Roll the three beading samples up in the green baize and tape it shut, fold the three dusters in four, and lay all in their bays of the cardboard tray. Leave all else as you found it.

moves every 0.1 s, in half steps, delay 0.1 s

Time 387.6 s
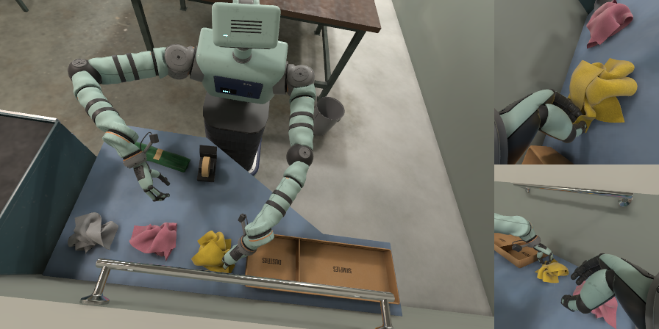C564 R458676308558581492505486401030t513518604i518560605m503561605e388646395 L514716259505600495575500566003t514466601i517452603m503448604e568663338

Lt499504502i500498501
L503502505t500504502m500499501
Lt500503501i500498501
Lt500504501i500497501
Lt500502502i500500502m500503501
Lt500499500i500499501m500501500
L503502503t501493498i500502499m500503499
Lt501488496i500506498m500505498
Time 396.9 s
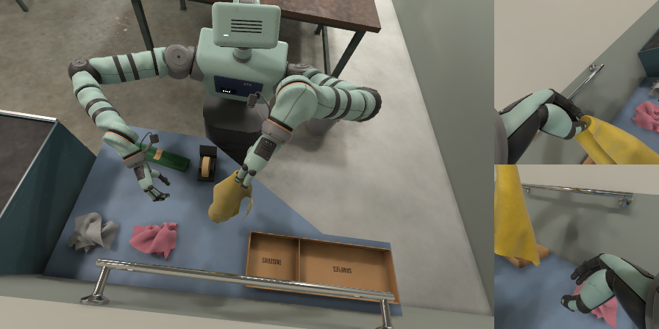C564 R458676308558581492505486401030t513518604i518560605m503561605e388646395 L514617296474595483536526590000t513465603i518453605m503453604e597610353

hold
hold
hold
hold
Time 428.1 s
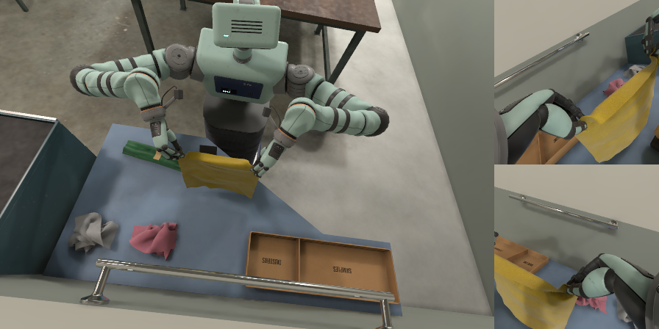C564 R471649326551585486487491401000t513536605i518543606m504542606e392645387 L527652319465594502529509595000t513465603i518453605m503453604e620632356

R501538504501498504500 L500540502
R500534492502500502500 L500536490
R499528477502500502500 L499530477
R496528464 L496528464
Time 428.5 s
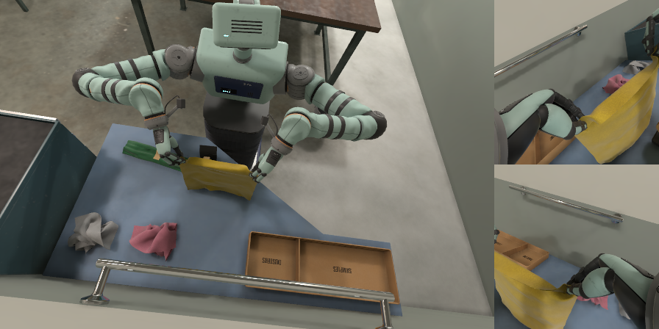C564 R471657324549586487488491401000t513536605i518543606m504542606e391649388 L527661317465594502529509595000t513465603i518453605m503453604e621637356

R495526456 L493526457
R494528454 L495528456
R495532456 L495532456
R497534458 L495532456
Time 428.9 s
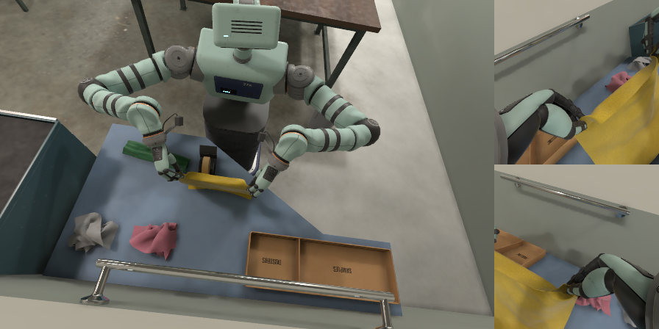C564 R470664314549586488489492401000t513536605i518543606m504542606e394655384 L525668307465594502529508595000t514465603i518453605m503453604e618642352

R495536460 L497534458
R494536462 L496538462
R496536462 L496536464
R496534464 L496534464
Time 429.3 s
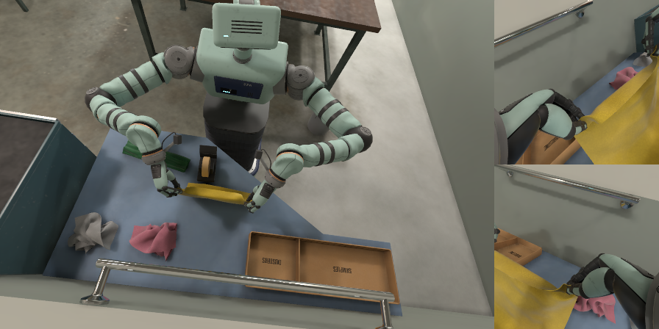C564 R469673305549586488489492401000t513536605i518543606m504542606e396661381 L524676298465594503529508595000t514465603i518453605m503453604e615648349

R497532469 L497532469
R497524479 L499524477
R499514487 L499514487
R499504496 L499504496
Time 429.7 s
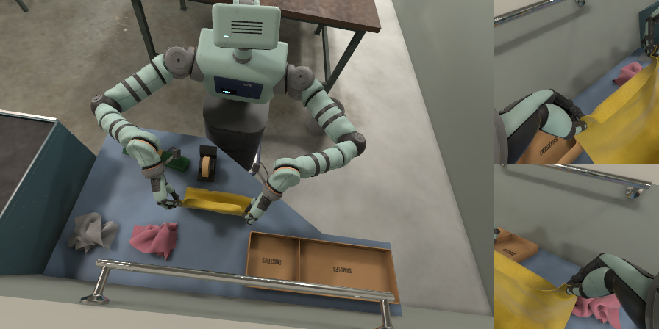C564 R468680298549586487489492401000t513536605i518543606m504542606e399666379 L523683291465594502529508595000t514465603i518453605m503453604e612654347

hold
L502498502
L502498502
hold
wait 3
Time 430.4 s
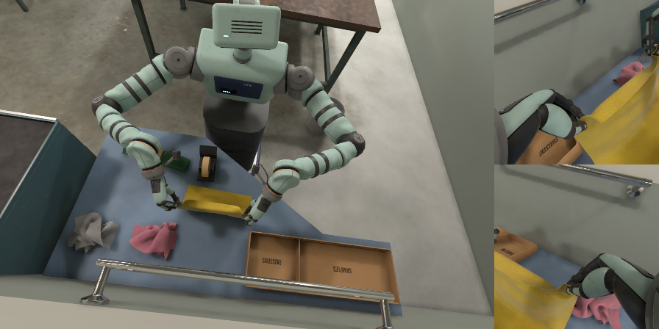C564 R468680298549586487489492401000t513536605i518543606m504542606e399667378 L523684291465594502529509595000t514465603i518453605m503453604e611654347

L502496500
hold
L500496502
hold
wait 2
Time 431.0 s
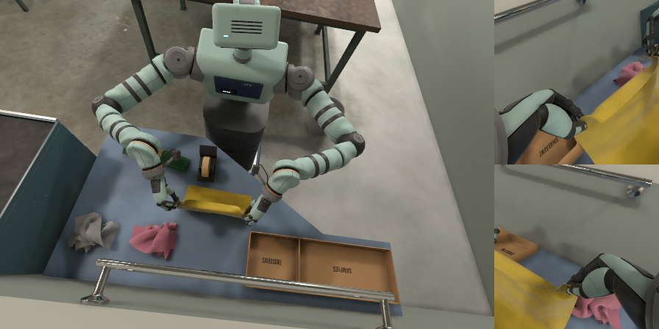C564 R468680298549586487489492401000t513536605i518543606m504542606e399667378 L523684290465594502529509595000t514465603i518453605m503453604e611654347

R501508496 L499508494
R500518492 L499522485
R499528494 L500534484
R500536498 L500538490
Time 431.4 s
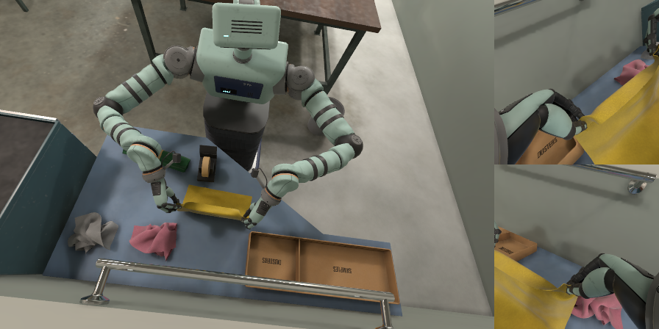C564 R467683296549586487489492401000t513536605i518543606m504542606e400669378 L523687288465594502529509595000t514465603i518453605m503453604e610656347

R502538511494496501500 L502540509496500501500
R502536527489490502500 L505538526491500502500
R504530538487486501500 L504528538491500502500
R505526542488486499500 L505520544492500500500
